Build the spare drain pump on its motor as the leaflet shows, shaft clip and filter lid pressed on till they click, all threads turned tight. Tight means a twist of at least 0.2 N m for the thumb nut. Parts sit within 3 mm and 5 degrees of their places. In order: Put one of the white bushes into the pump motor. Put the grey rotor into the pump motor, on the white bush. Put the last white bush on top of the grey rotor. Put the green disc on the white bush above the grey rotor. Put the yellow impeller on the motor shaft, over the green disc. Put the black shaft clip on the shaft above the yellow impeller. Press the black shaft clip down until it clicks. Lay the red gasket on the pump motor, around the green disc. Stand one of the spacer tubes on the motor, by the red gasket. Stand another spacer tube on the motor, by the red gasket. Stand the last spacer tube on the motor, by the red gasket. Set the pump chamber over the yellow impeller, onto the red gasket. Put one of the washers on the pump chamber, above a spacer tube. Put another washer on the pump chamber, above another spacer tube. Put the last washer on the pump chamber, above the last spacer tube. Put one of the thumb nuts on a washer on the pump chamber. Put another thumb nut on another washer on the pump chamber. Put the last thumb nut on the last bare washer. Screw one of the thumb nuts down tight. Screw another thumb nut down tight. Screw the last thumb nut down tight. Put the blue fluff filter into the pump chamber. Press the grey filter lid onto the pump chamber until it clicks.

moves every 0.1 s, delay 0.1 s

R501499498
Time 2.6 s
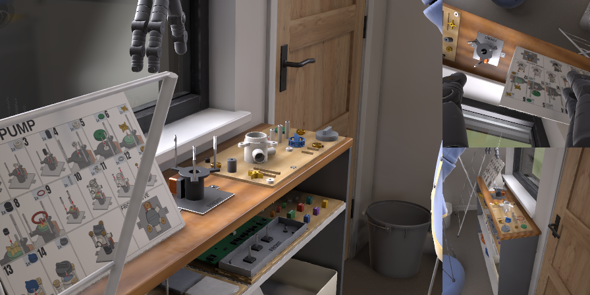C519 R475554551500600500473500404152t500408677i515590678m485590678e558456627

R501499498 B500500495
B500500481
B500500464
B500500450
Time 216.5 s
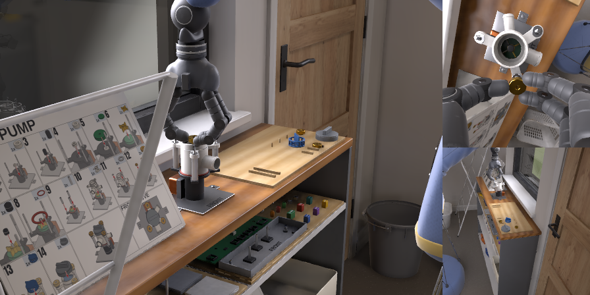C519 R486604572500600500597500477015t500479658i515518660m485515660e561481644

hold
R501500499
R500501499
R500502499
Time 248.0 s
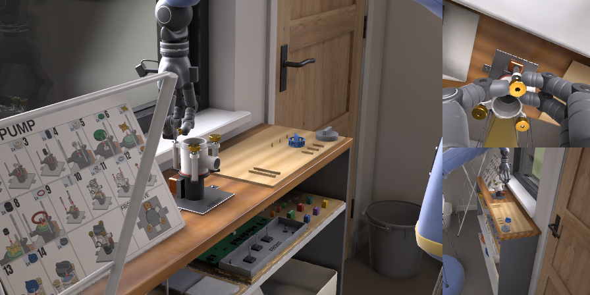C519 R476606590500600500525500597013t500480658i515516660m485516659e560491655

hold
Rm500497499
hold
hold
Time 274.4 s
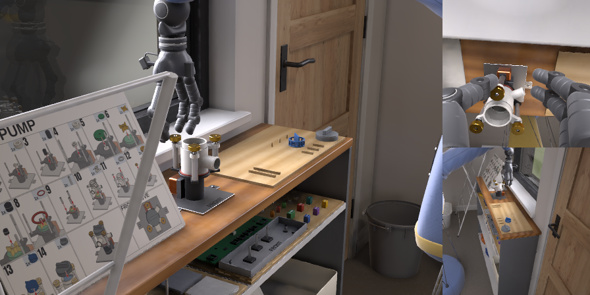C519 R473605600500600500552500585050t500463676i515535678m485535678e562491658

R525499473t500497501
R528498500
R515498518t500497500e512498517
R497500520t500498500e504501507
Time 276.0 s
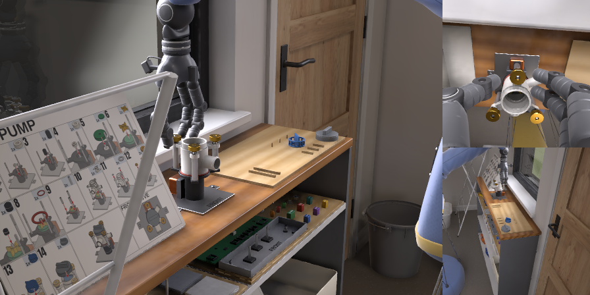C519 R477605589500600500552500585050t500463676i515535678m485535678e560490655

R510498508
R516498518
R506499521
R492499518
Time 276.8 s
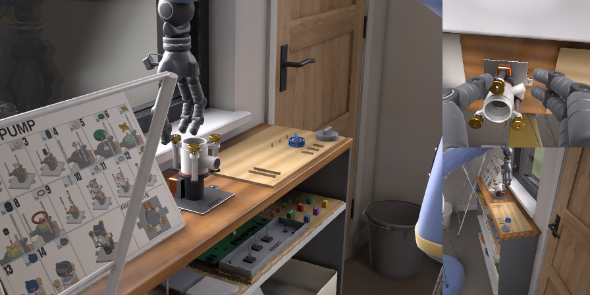C519 R476605600500600500552500586061t500452678i515535678m485535678e564490661

R494498469t500508499
R518499464t500499500
R528499485t500496501
R523498510t500496501
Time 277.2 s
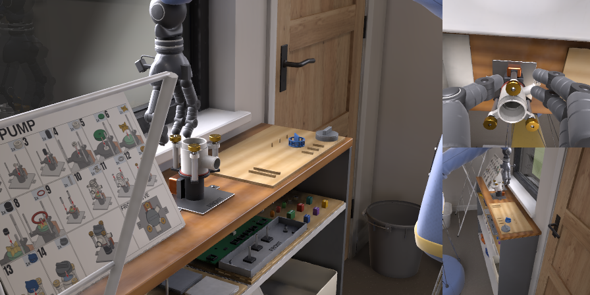C519 R475605591500600500552500585045t500467676i515535678m485535678e560490655

R506499520
R491500518t500499500
R489501520t500506499
R493500520t500511498
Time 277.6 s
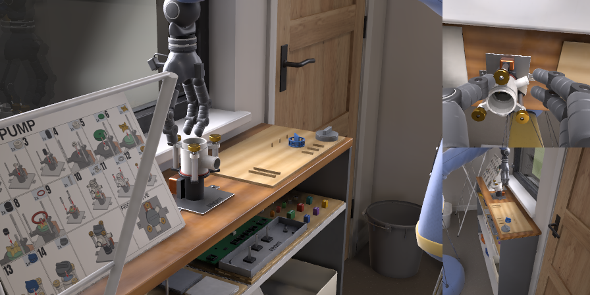C519 R479605596500600500551500586058t500454678i515535678m485535678e563490660

R485499507t500515498
R478499489t500517498
R494499470t500508499
R518499465t500499500e497497492
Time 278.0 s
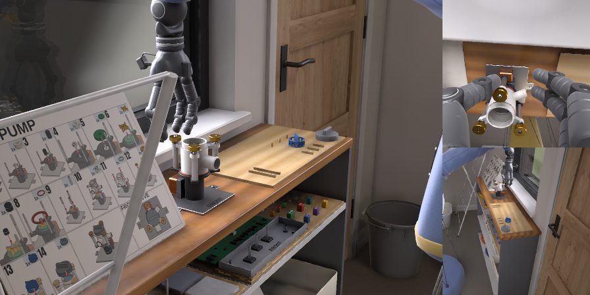C519 R472605599500600500552500585047t500466676i515535678m485535678e561491657

R528499485t500496501
R523498510t500496501
R506499520
R491500518t500499500
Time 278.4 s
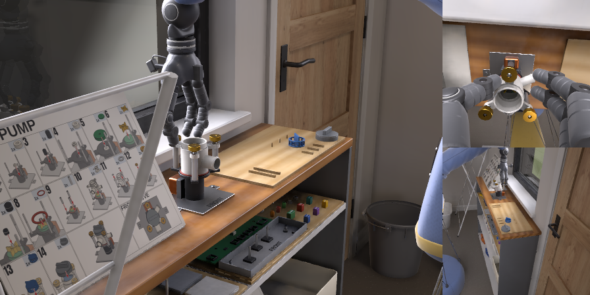C519 R481605593500600501552500585049t500464677i515535678m485535678e563489659

R489500519t500506499
R492500520t500511498
R485499508t500514498
R478499489t500517498
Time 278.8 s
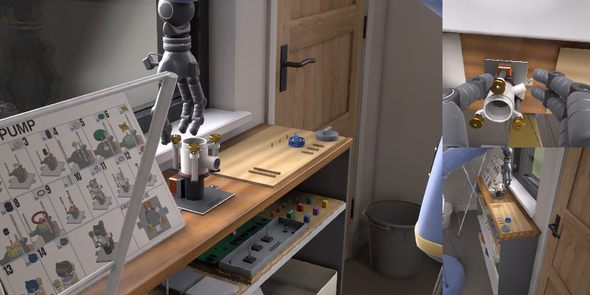C519 R476605599500600500552500586060t500452678i515535678m485535678e564490661

R494499470t500508499
R518499464t500499500
R529499485t500496501
R523498511t500496501
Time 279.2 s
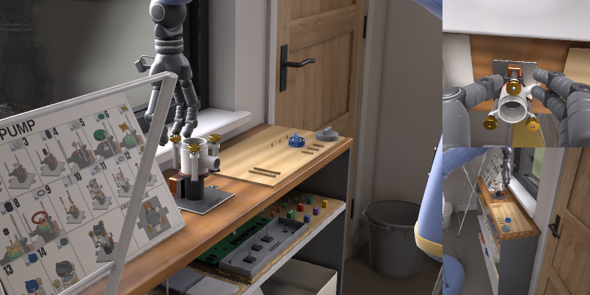C519 R475605591500600500552500585045t500467676i515535678m485535678e560491655

R505499521e509500513
R490499518e501501503
R489500519e500502503
R493500520t500511498
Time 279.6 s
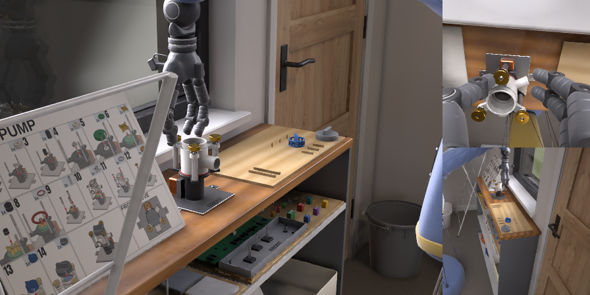C519 R479605596500600500551500586059t500454678i515535678m485535678e563490660

R485500508t500514498
R478499489t500517498
R494499470t500509499
R517499463t500499500
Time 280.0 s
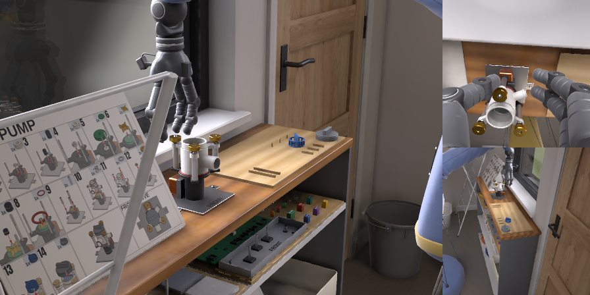C519 R472605599500600500552500585047t500465676i515535678m485535678e561491657

R519498475t500496501
R509498491
Rt500498500
hold
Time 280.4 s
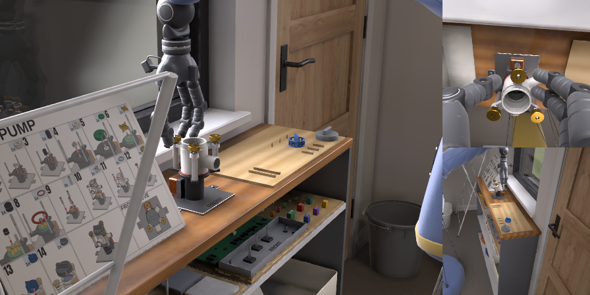C519 R477605589500600501552500585048t500464677i515535678m485535678e560490655

Rt500499500
hold
R505499504
R513499514
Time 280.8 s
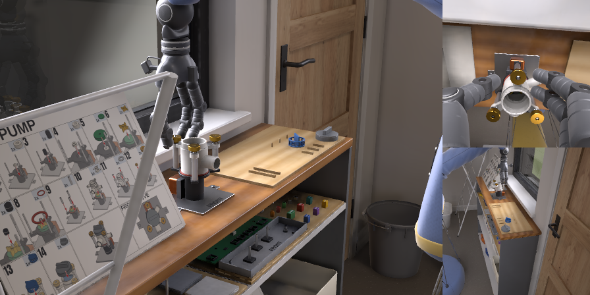C519 R477605589500600500552500585049t500463677i515535678m485535678e560491655

R511499519
R498498518
R490499517
R492500521t500508499
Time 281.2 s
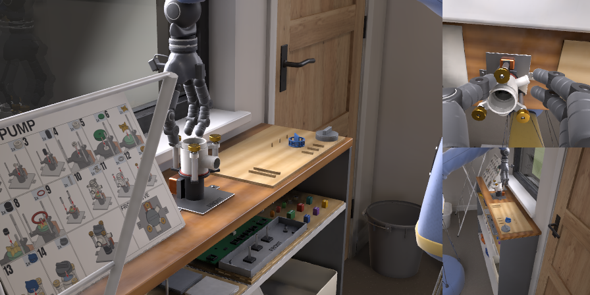C519 R480605595500600500551500586057t500456678i515535678m485535678e563490660

R489500515t500513498
R478499499t500517498e486503481
R484499479t500516497e484502476
R508499463t500503500e491500485
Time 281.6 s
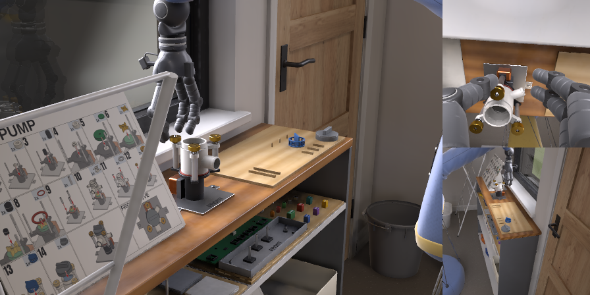C519 R473605600500600500552500585050t500463676i515535678m485535678e561491658

R521499467t500497501e498499496
R514498484t500495501
hold
hold
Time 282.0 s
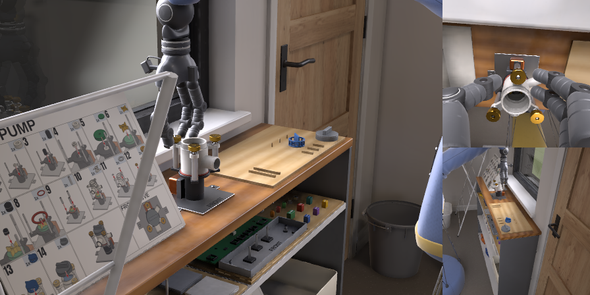C519 R477605589500600501552500585048t500465676i515535678m485535678e560490655

hold
hold
R499499498500485500500t500504500i500496500m500496500
R497499499500470500500t500505500i500495500m500495500
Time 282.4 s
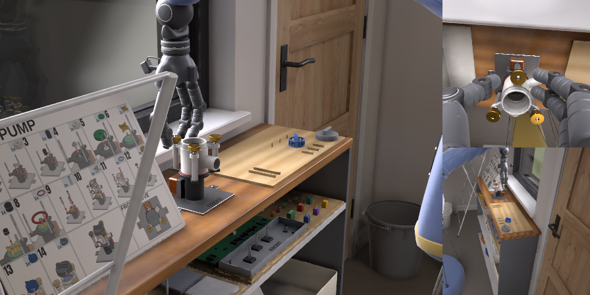C519 R477605589500600500552500585049t500463676i515535678m485535678e560490655

R495498499500464500500i500495500
R495499500500463500500t500505500i500495500m500495500
R495499500500463500500t500504500i500496500m500496500
R496499500500466500500t500507498i500494499m500495499
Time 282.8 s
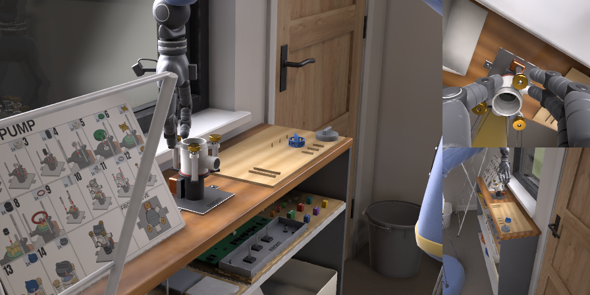C519 R475605589500600500506500600039t500469676i515530678m485530678e561486651

R498499499500479500500t500502500i500498500m500498500
Rt500506499i500495499m500495499
R500498499t500498501i500501500m500501500
Rt500498501m500501501
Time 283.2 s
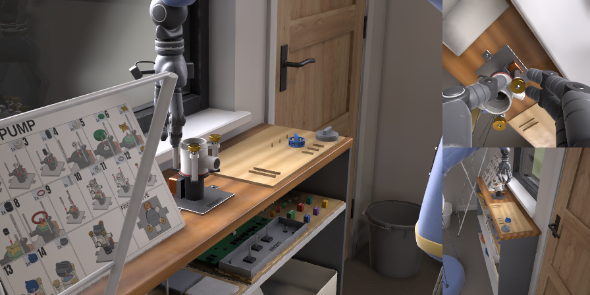C519 R474605589500600500473500596029t500474676i515525678m485526677e561483648

Rm500502501
hold
Rt500505500i500496500m500495500
hold
Rt500505500m500495500
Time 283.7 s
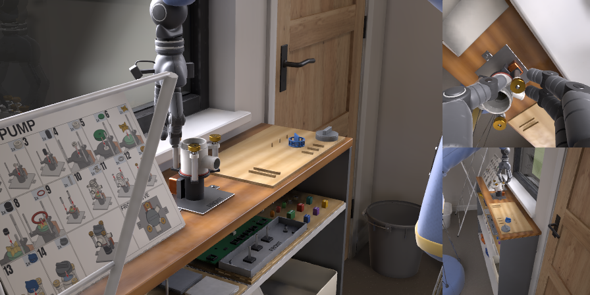C519 R474605589500600500473500596027t500475677i515524678m485525678e561483648

Rt500505500i500496500m500499500
Rt500505500i500496501
Rt500505500i500496501
Rt500501500i500495500
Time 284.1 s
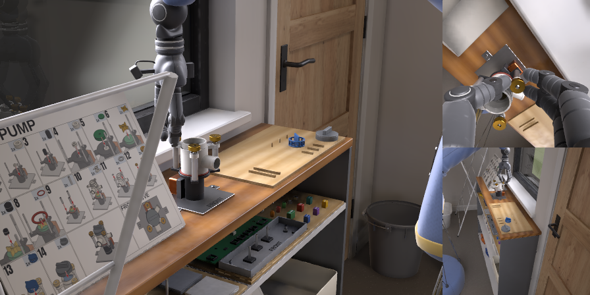C519 R474605589500600500473500596019t500481677i515520678m485523678e561483648

Rt500499500i500494500
Ri500494500
Ri500495500
Ri500494500
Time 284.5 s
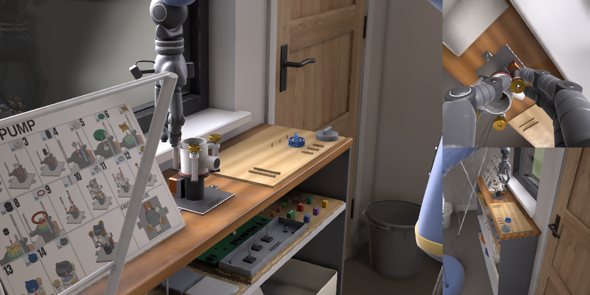C519 R474605589500600500473500596016t500480677i515513678m485524678e561483648

Ri500494500
Rt500507498i500496498m500495499
Rt500518492i500489494m500486495
Rt500523489i500486492m500481493
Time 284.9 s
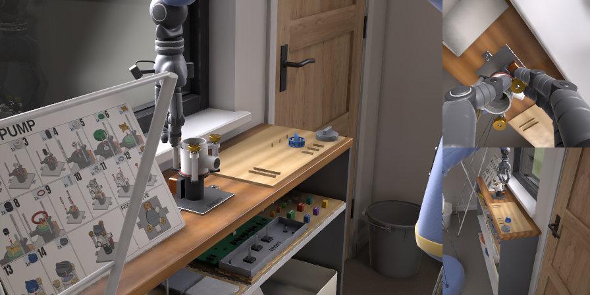C519 R474605589500600500473500596011t500482676i515507677m485523678e561483648

Rm500481493
R500498500500505500500t500522489i500492496m500478492
R500498501500515500500t500525487i500493496m500476490
R500499501500522500500t500527486i500491495m500474489
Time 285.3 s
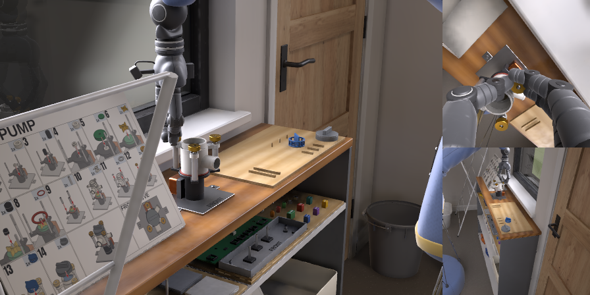C519 R474605589500600500479500598002t500485675i515497672m485522678e561483648

R501499502500524500500t500527486i500491495m500473489
R501499502500525500500m500472489e498508507
R502499502500525500500
R502499502501524500500
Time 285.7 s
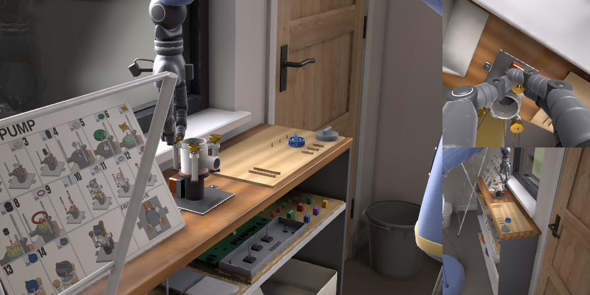C519 R473605590500600500514500599001t500485675i515495671m485522678e560487651

R502499502501524500500
R502499501500525500500
R503499502500525500500
R503499502500524500500
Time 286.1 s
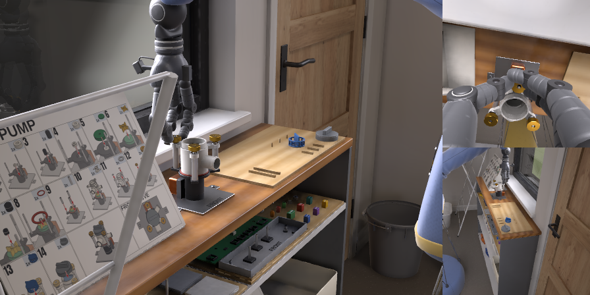C519 R473605590500600500548500588001t500485675i515495671m485522678e559490653

R504499501500525500500e501500501
R504499501500519500500e503492495
R504499501501510500500
hold
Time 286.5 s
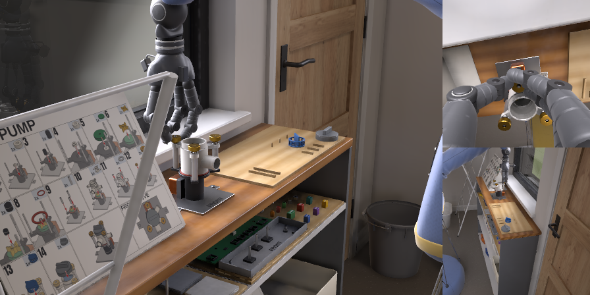C519 R474605591500600500571500570001t500485675i515495671m485522678e560490654

hold
R503499501t500521490i500494497m500478492
Rt500507497i500498499m500492498
Rt500499500i500501500m500501500
Rt500499500i500502500m500502500
Rt500498499i500504500m500504500
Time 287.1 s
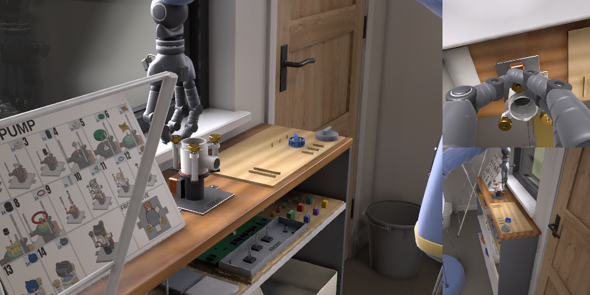C519 R474605591500600500572500569004t500482676i515495671m485522678e560489653

Rt500498499i500506501m500505500
Rt500492500i500527505m500508500
Rt500490500i500534507m500504500
Rt500493501i500537508m500499500
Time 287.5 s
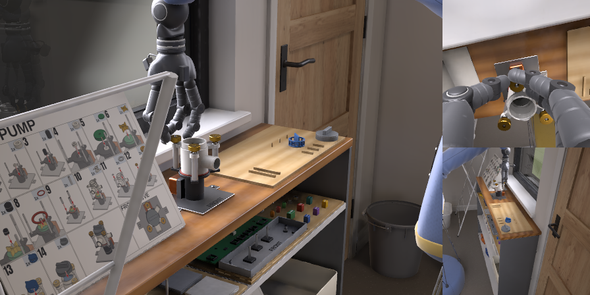C519 R474605591500600500572500569014t500477676i515500671m485528678e560489654

Rt500499501i500516504
R500499498500497500500i500501501
R500499497500480500500i500494500
R500499496500462500500
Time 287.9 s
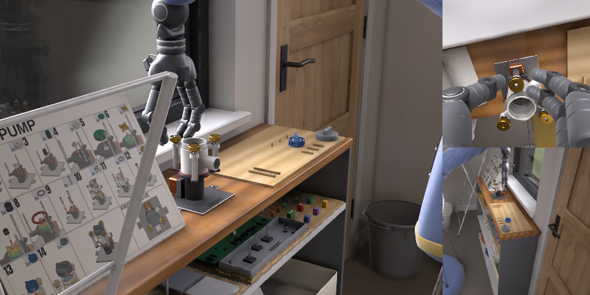C519 R474605591500600500571500570035t500472677i515532678m485527678e560489654

R499499496500453500500
R499498496500452500500
R500498496500452500500e503483483
R500499496500455500500e504484483
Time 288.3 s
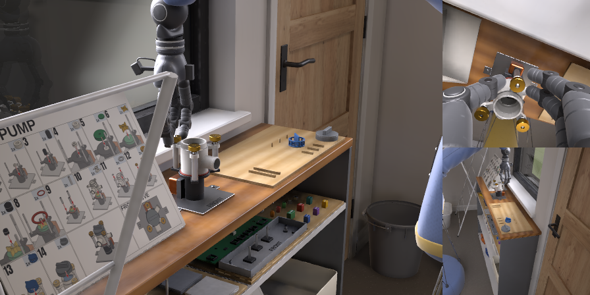C519 R474605590500600500516500599032t500472677i515527678m485527678e561483648

R500499497500472500500
hold
hold
hold
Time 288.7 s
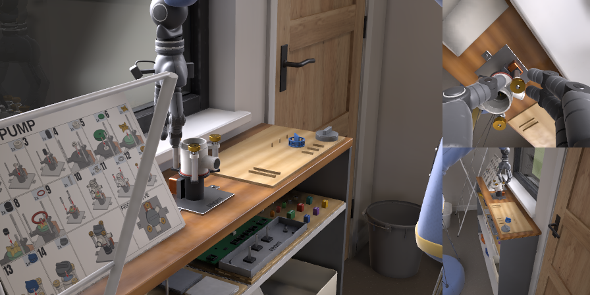C519 R474605589500600501473499596032t500472677i515527678m485527678e563478643

R501499499500500500500
hold
Rt500506500i500495500m500494500
R500499498
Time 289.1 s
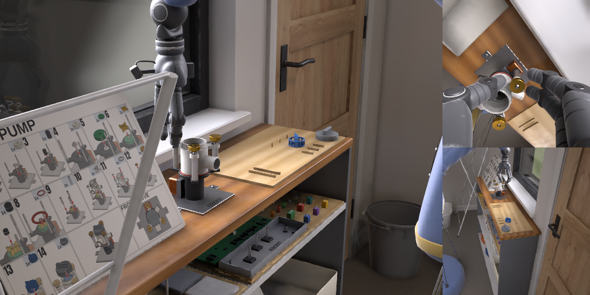C519 R474605590500600500473500596032t500472677i515526678m485527678e563478644

Rt500506500i500495500m500494500
Rt500506500i500495500m500494500
Rt500506500i500495500m500499500
Rt500503500i500495500m500500499
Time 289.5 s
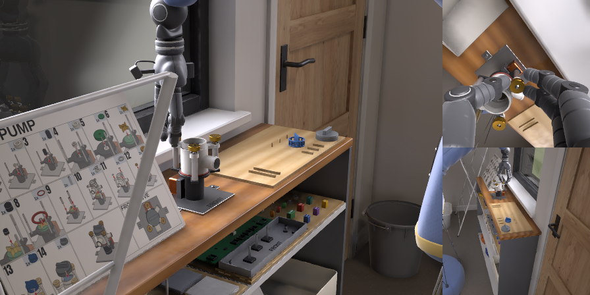C519 R474605590500600500473500596018t500480677i515520678m485522679e563478644

Rt500500499i500495500
Ri500495500
Ri500495500
Ri500495500
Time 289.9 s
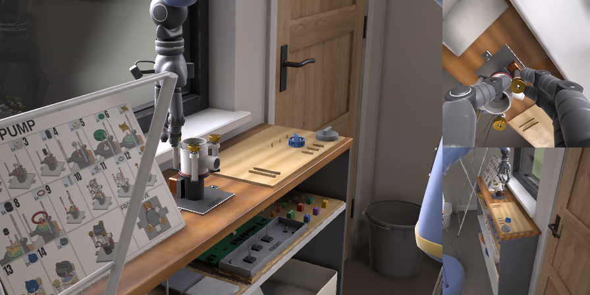C519 R474605589500600500473500596016t500480677i515514678m485523678e563478644

Ri500494500
Ri500498500
Rt500512495i500492496m500491497
Rt500523490i500485492m500482494
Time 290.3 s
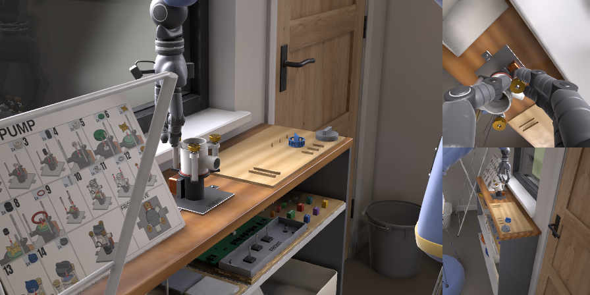C519 R474605589500600500473500596013t500480677i515509678m485523678e563478644

Rm500482493
Rt500521490i500492496m500480492
Rt500522488i500494496m500477491
Rt500525487i500492496m500475490
R500498501500505500500t500526486i500491495m500474489
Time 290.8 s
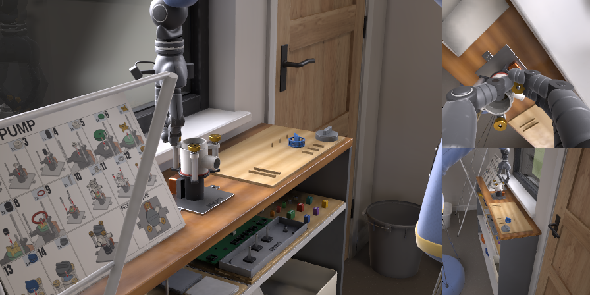C519 R474605589500600500473500596002t500485675i515497672m485522678e563478643

R500498501500515500500t500527486i500491496m500473489
R500498502500522500500
R501498502500524500500m500472488
R501498502500525500500
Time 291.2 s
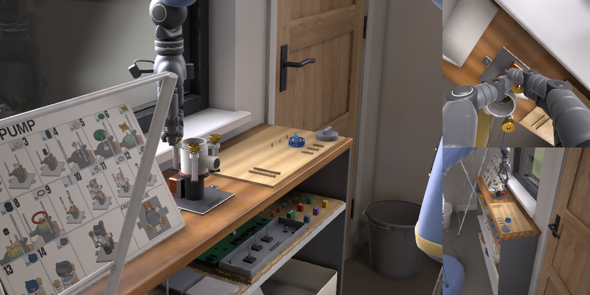C519 R474605589500600500495500600001t500485675i515495672m485522678e562481645

R501499502500525500500
R501499502500525500500
R502498502500525500500
R502499502501525500500
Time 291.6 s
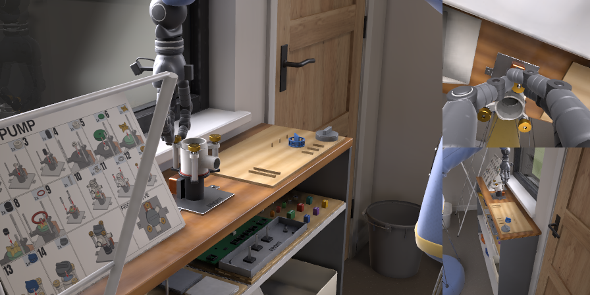C519 R474605590500600500531500595001t500485675i515495672m485523678e561485649

R501499503501525500500
R501499504500525500500i500494496
R501499505500525500500t500527486
R501499505501520500500
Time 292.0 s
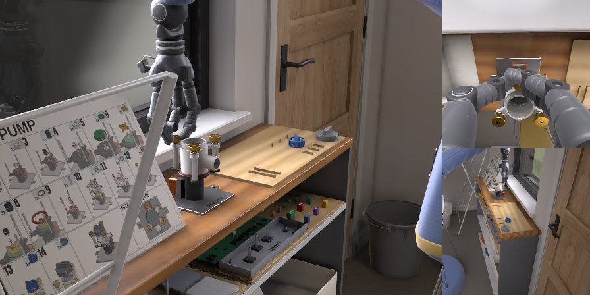C519 R474605590500600499562500578000t500485675i515492670m485520677e560488652

R501499505501511500500m500474489
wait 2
Rt500522490i500496498m500480493
Rt500508497i500499499m500493498
Rt500499500i500501500m500501500
